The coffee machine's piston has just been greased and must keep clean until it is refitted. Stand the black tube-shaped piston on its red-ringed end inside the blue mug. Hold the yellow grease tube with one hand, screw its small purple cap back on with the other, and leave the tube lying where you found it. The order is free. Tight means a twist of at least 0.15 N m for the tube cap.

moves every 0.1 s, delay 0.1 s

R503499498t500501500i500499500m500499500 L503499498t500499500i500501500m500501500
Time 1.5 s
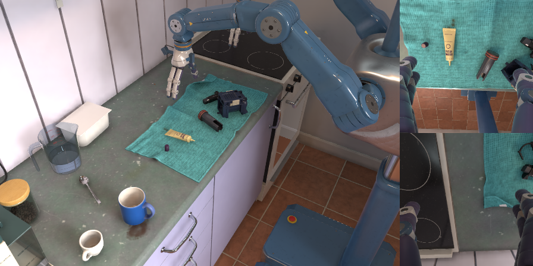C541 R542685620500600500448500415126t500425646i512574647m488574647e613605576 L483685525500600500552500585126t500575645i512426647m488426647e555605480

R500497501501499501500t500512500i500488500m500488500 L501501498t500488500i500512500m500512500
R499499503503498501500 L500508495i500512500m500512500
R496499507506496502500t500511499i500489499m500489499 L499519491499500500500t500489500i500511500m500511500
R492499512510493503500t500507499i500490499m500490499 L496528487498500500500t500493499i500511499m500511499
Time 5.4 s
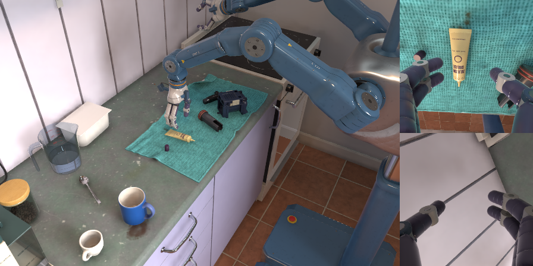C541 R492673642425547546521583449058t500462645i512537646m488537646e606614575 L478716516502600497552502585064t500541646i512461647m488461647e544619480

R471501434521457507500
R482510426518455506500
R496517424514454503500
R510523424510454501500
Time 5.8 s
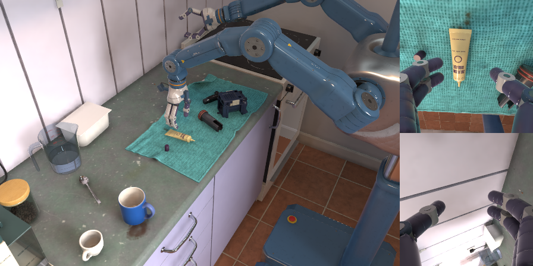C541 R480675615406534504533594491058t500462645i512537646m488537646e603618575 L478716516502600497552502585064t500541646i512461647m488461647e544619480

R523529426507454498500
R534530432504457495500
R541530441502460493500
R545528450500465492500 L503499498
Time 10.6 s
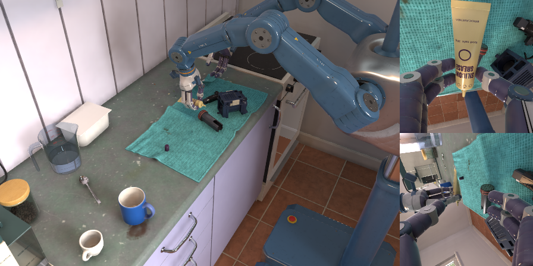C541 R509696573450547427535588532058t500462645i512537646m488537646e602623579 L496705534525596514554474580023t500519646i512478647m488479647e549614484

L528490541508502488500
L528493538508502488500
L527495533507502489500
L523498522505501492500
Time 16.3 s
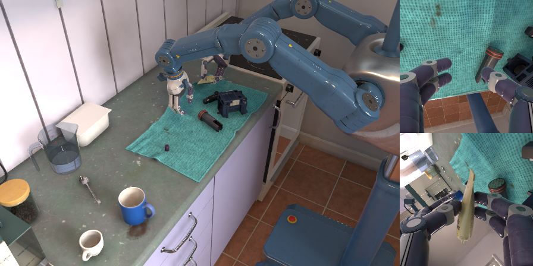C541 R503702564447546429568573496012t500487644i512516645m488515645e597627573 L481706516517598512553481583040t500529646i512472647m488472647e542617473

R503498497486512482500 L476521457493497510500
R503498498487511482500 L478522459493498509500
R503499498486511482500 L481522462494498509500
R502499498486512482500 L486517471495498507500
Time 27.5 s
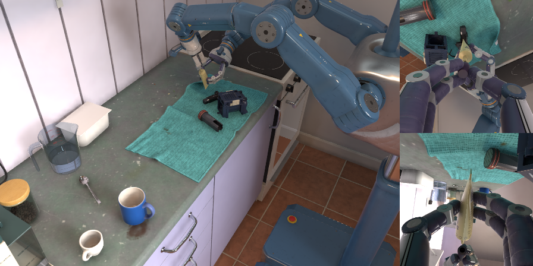C541 R503702564447546429584517448012t500485645i512515645m488514645e597627573 L495677552526589538453477585003t500510645i512488647m488492646e552611484

L509509498
L509510498499499499500
L509510498
L509509498
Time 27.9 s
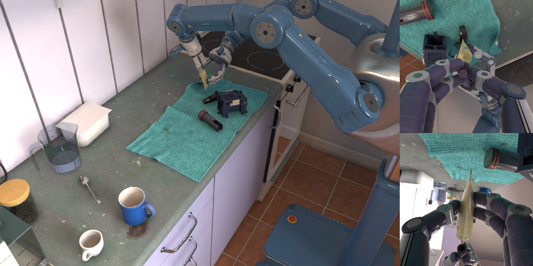C541 R503702564447546429584517448012t500485645i512515645m488514645e597627573 L495679553526589538453477585003t500510645i512488647m488492646e552611485

L509509498
L508509498
L508509498
L508509498
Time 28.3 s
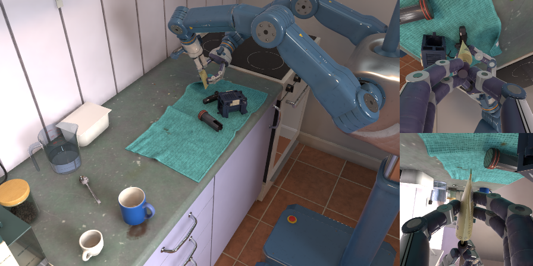C541 R503702564447546429584517448012t500485645i512515645m488514645e597627573 L496681554525589538453477585003t500510645i512488647m488492646e552612486

L509509498499499499500
L509508498
L509508498
L508508498
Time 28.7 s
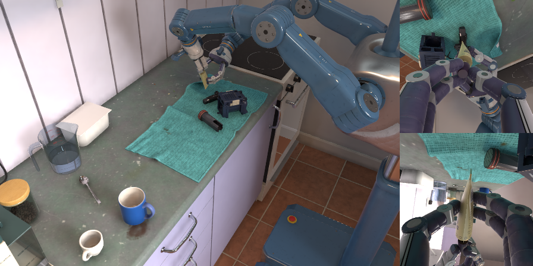C541 R503702564447546429584517448012t500485645i512515645m488514645e597627573 L497683555525589538452477585003t500510645i512488647m488492646e553612487

L508508498
L508508498
L507503496t500492497
R503497497
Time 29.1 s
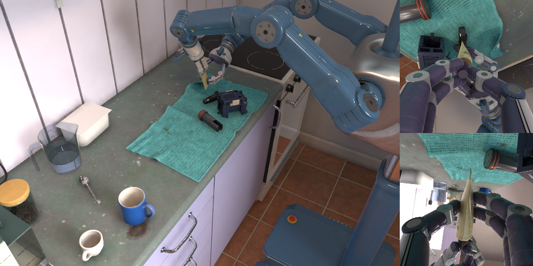C541 R503702564447546429584517448012t500486645i512515645m488514645e597627573 L497685556525589538452478585002t500510645i512488647m488493646e553612487

Li500508497
Lt500491496
hold
hold
L507503496505519506500t500493497i500507497m500503498
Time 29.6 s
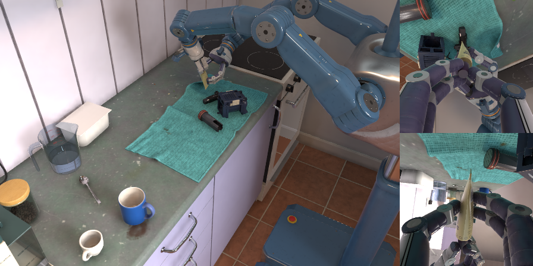C541 R503702564447546429584517448012t500486645i512515645m488514645e598627573 L497684555525589538452478585002t500510645i512488647m488493646e553612487

L508503496510537514500t500494498i500506498m500502499
L508503496513546519500i500507498
L508502496513547519500t500493497i500508497m500504499
L508502496514548519500t500492496m500504498
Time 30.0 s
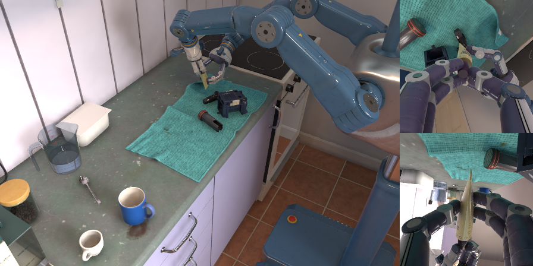C541 R503702564447546429584517448012t500486645i512515645m488514645e598627573 L497684555525589538504460592002t500510645i512488647m488493646e553612487

L508502496514548519500t500491496i500509497m500505498
L507503495513547519500
L507503495513548520500
L506503495513547519500
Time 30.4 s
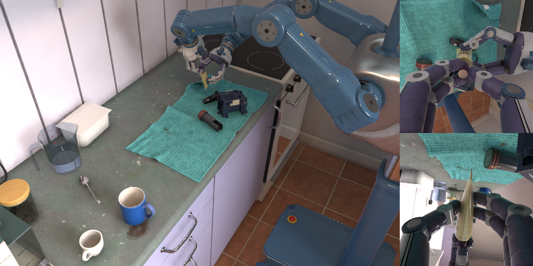C541 R503702564447546429584517448012t500486645i512515645m488514645e598627573 L498684555525589538570456557002t500509645i512488647m488493646e554611486

L506503495514548519500
L506503495514548519500
L506503495513548520500
L505503495513548520500
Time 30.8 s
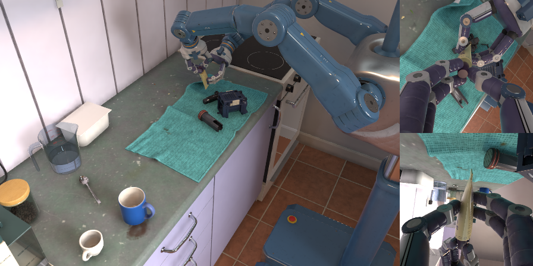C541 R503702564447546429584516448012t500486645i512515645m488514645e598627573 L498684554525589538597477490002t500509645i512488647m488493646e554610486

L505503496513548519500
L505503496513548519500
L505503496513547519500
L505504496513548519500
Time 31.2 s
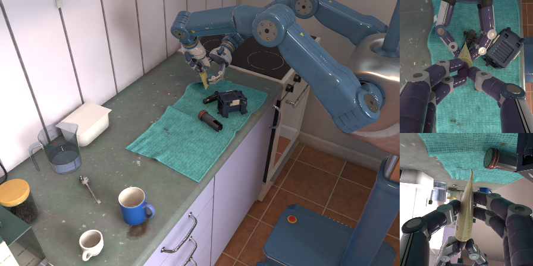C541 R503702564447546429584517448012t500486645i512515645m488514645e598627573 L498685554525589538576506435002t500509645i512488647m488493646e553611486

L504504496513548519500
L505503496513548519500
L505503497513547519500
L505503497513548519500
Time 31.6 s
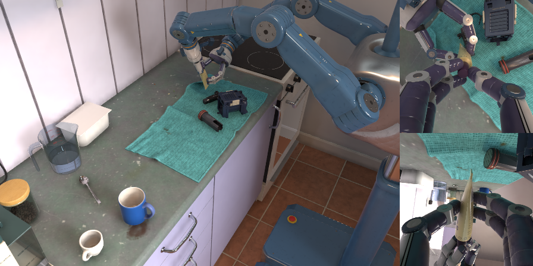C541 R503702564447546429584517448012t500486645i512515645m488514645e598627573 L497685554525589538513536407002t500509645i512488647m488493646e553611486

L506503497513549519500
L506503497513547519500
L506504497514547519500
L507503497514548519500
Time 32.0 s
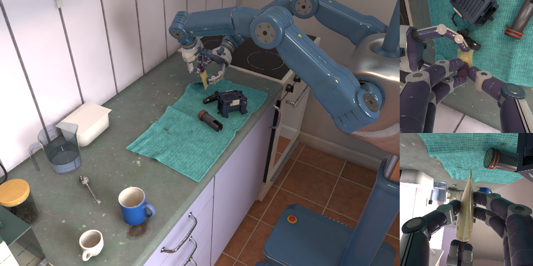C541 R503702564447546429584517448012t500486645i512515645m488514645e598627573 L497685554525589538436545437002t500509645i512488647m488493646e552612486

L507503498513548519500
L507503498513548520500
L507503498512545518500
L507503497508529511500
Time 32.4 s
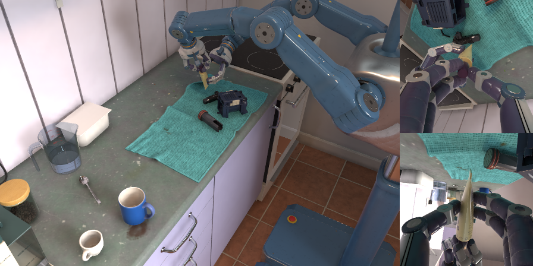C541 R503702564447546429584517448012t500486645i512515645m488515645e598627573 L497685555525589538405530494001t500509645i512488647m488493646e552613487

hold
L507503496
hold
hold
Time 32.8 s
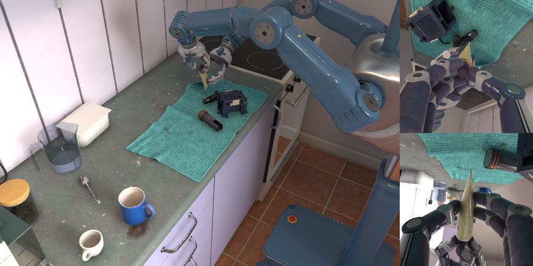C541 R503702564447546429584517448012t500486645i512515645m488515645e598627573 L497685555525589538404519520001t500509645i512488647m488493646e552613487

hold
Lt500496498i500505498m500502499
Lt500501500i500501500m500501500
Lt500502500i500498500m500498500
Rt500522488m500486494 Lt500504500i500496500m500495500
Lt500507500i500493500m500490500
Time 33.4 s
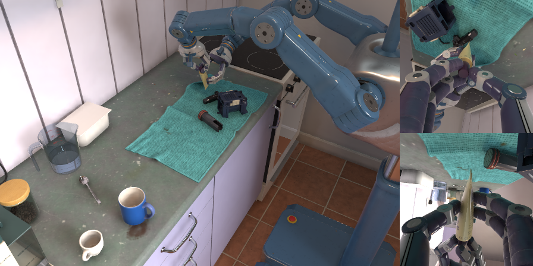C541 R503702564447546429584517448012t500486645i512515645m488514645e598627573 L496685555525589538404519520005t500512645i512487647m488493646e552613487

Lt500507500i500493499m500488500
Li500494499m500489501
Lt500502500i500500499m500496501
Li500502500
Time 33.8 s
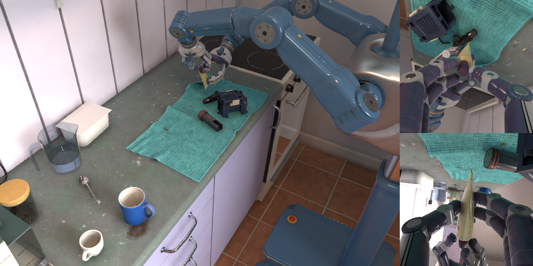C541 R503702564447546429584517448012t500486644i512515645m488515645e597627573 L496685555525589538404519520021t500518645i512480646m488481646e552613487

L508504495m500502500
hold
L508504494
L507504494497490495500
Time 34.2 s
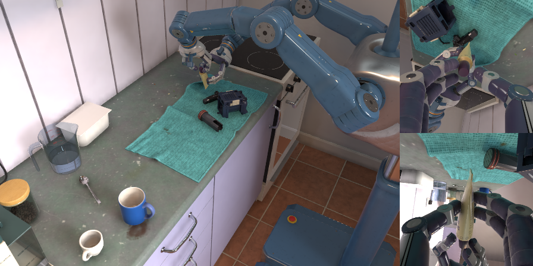C541 R503702564447546429584517448012t500486644i512515645m488515645e597627573 L497685555525589538404519520019t500519645i512482646m488482647e552612487

L507503495491471487500
L507503495487456480500
L508503495485451478500
L508504495485449477500
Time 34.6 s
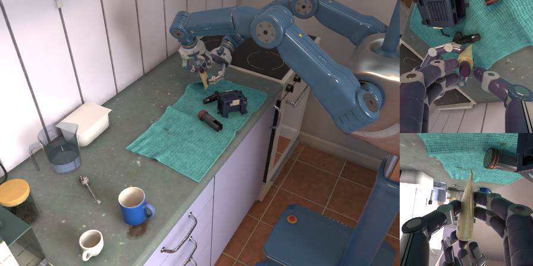C541 R503702564447546429584517448012t500486644i512515645m488515645e597627573 L497685555525589538410536475019t500519645i512482646m488482646e553612486

L508503496485449477500
L507503496485450478500
L507502496485449478500
L507502497486450478500
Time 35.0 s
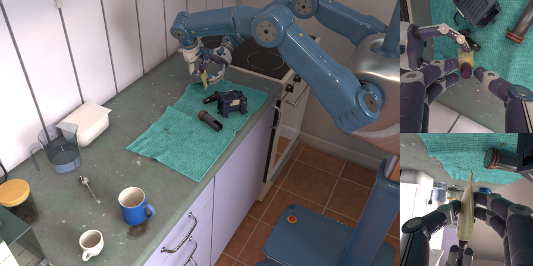C541 R503702564447546429584517448012t500486644i512515645m488515645e597627573 L497685554525589538465545418019t500519645i512482646m488482646e553611486

L507502498486450478500
L507502498485449477500
L507501498485450478500
L507501498485449478500
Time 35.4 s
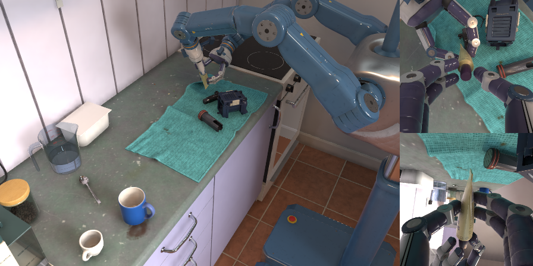C541 R503702564447546429584517448012t500486644i512515645m488515645e597627573 L498685555525589538550521416019t500519645i512482646m488482646e554611486

L506501498486450478500
L506501498486450478500
L505501498486450478500
L505501499485449478500
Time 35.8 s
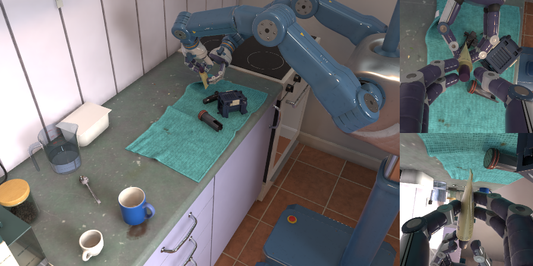C541 R503702564447546429584517448012t500486644i512515645m488515645e597627573 L499685555525589538592490461019t500519645i512482646m488482646e554611486

L505501499485450478500
L506502499488460482500
L506502498494479491500
hold
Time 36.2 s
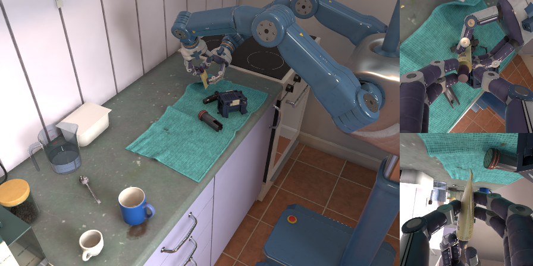C541 R503702564447546429584517448012t500486644i512515645m488515645e597627573 L498685556525589538590464525019t500519645i512482646m488482646e554611487

hold
Rt500521490m500484494
L505502496t500495500i500504500m500505500
L505503495
Li500504500m500505500
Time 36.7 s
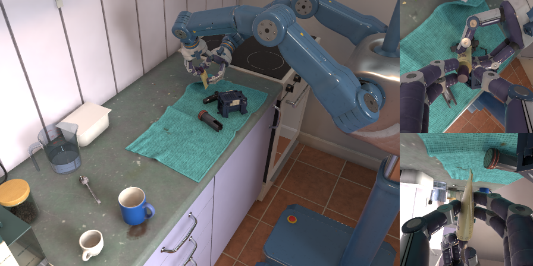C541 R503702564447546429584517448012t500486644i512515645m488515645e597627573 L498685555525589538590464526016t500517645i512484646m488484647e554611487

Lt500495500i500505500m500505500
Lt500495500m500505500
Lt500495500i500505500m500505500
L505502497t500499500i500501500m500501500
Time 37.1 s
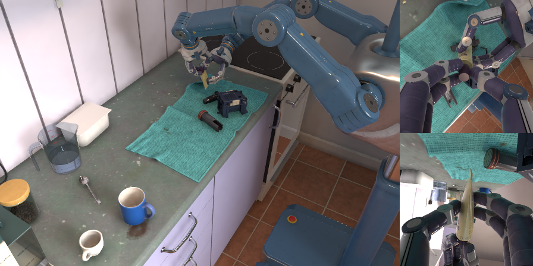C541 R503702564447546429584517448012t500486644i512515645m488515645e598627573 L498686555525589538590464526006t500512646i512488647m488488647e554611487

Lt500491495i500507497m500508496
Lt500482491i500513494m500515493
Lt500476486i500518491m500519490
Lt500478488m500518491
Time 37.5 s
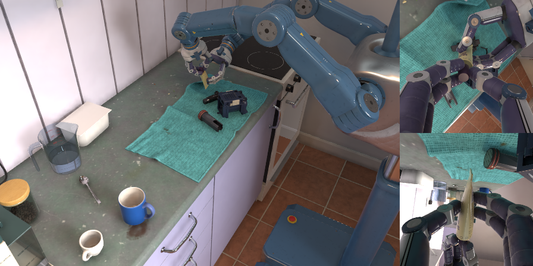C541 R503702564447546429584517448012t500486644i512515645m488515645e597627573 L498686555525589538590464526003t500510645i512490646m488490646e554611487

Lt500478488i500517492m500519491
Lt500481490i500515494m500517493
L506501497503510503500t500485493i500512496m500513495
L506501496508529511500i500512495
L506502496512543518500m500514494
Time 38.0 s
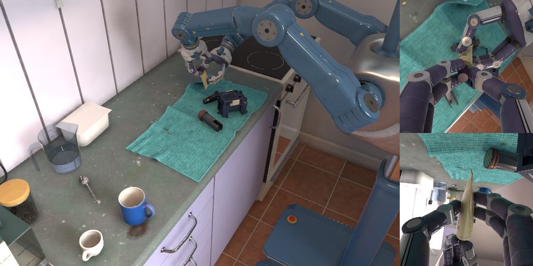C541 R503702564447546429584517448012t500486644i512515645m488515645e598627573 L498686555525589538592465520002t500509645i512490646m488490646e554611487

L505502496514548520500t500484491i500513494
L505502496514549520500t500481490i500514493m500516492
L505502495513549520500t500479488i500516492m500518491
L505502495513549520500t500478488i500517492m500519491
